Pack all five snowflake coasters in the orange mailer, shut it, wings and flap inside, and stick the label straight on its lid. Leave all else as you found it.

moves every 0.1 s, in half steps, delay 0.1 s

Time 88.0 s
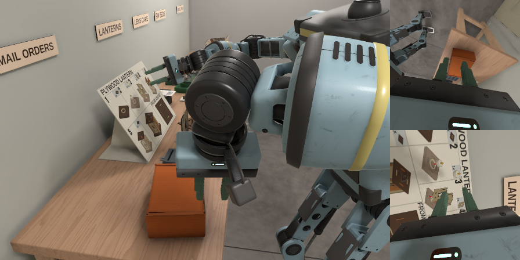C527 R450575519405527483473404495034e566557571 L504573341496594534400497498030e580523298

hold
hold
hold
hold
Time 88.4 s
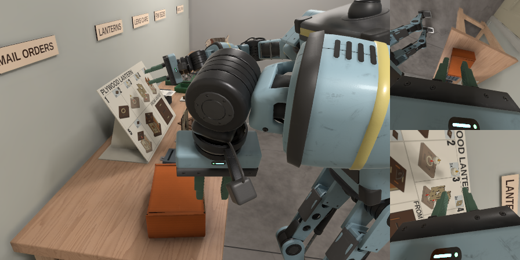C527 R449575521405525484475403495034e567559571 L504573341496594534400497498030e580523298

R500500500 B500500499
B500500492
B501499477
B501498461
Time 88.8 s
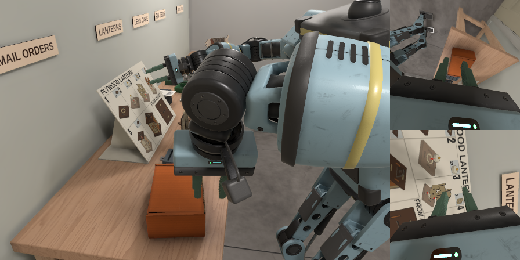C527 R451575523404525485475403495034e568559571 L503573343497594534400497500030e579523298

L498500502 B501498447
B501497438
B501497432
B501497432
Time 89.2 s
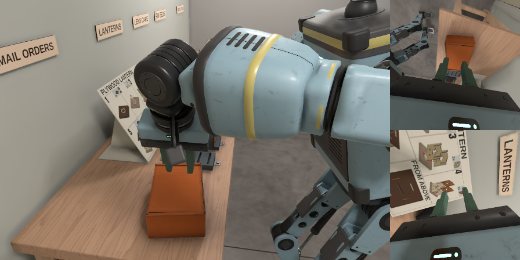C527 R467575550403525501475403500034e588559578 L489573364503594534401497516030e559523306

B501497435
B501497444
B500498455
B500499470
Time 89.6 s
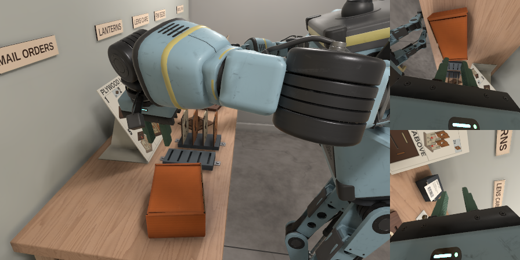C527 R491575577405525519475403504034e616559581 L477573390509594533406497534030e534523321

B500500486
hold
hold
hold
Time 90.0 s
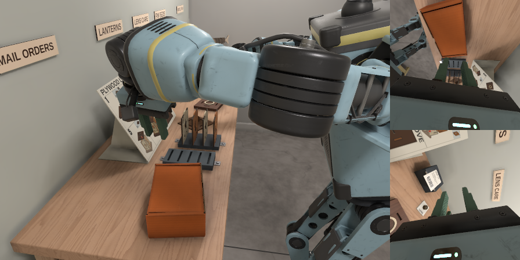C527 R496575582406525523475403505034e624559581 L475573395510594533407497538030e528523326

hold
R490522503e493534492
R481548506e485568481
R471574510e478594469
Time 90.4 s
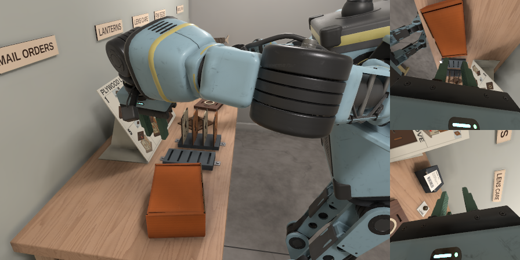C527 R495579582406526523475403505034e623562581 L476573395510594533407497538030e528523326

R467584514e472602459
R465596515498502501500e468598452
R464592514e465584451
R463590512e462568453
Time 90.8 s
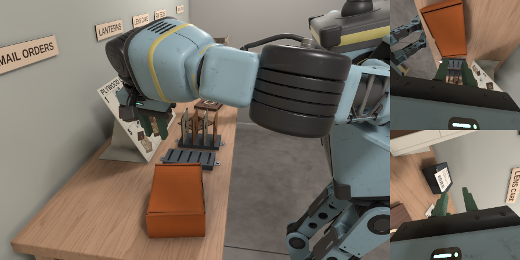C527 R488597585406525523475403506034e617582573 L475573395510594533407497538030e528523326

R467586510e461556456
R474562510e467540462
R482546505e476528470
R490524503e487514485
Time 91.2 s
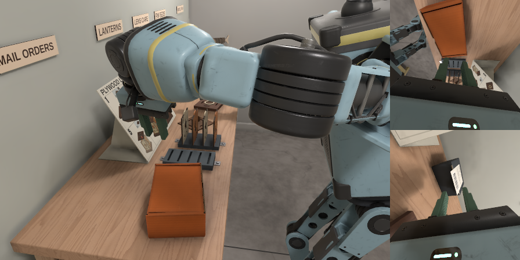C527 R481614587406525523475403506034e609594563 L475573395510594533407497538030e528523326

hold
hold
hold
hold
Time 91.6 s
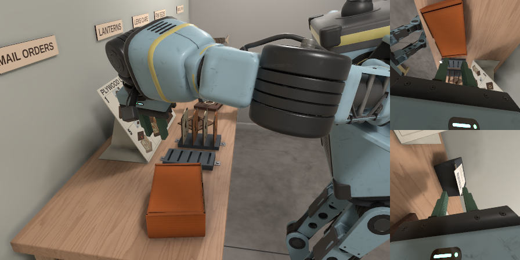C527 R480616587406525523475403506034e608596561 L475573395510594533407497538030e528523326

R483502503499502498495
R465504506499502498490e460502486
R457502506e452502481
R460502507500500500495e456500484
